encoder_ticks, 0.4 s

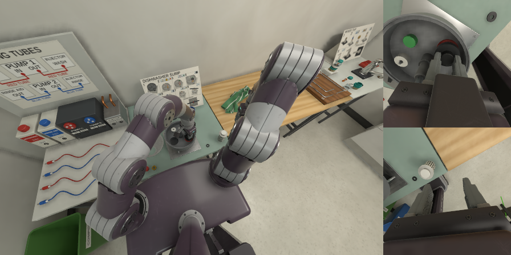R joints 49 9 27 110 0 34 151, 274 -438 1088, -1 0 -100, -33 -94 0, 63. L joints -48 43 22 84 0 31 -24, 355 -137 971, 0 0 -100, -95 -32 0, 27. Torso joints 830. Base. Camera 5 -27 1689, 47 -18 -86, -36 -93 0
2607,2151,2357,3297,2043,2437,3762,63,1504,2532,2296,3004,2049,2406,1778,27,830,0,0,2048

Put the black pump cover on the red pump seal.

2607,2150,2358,3298,2043,2436,3762,63,1503,2535,2297,3003,2049,2403,1779,17,830,0,0,2048
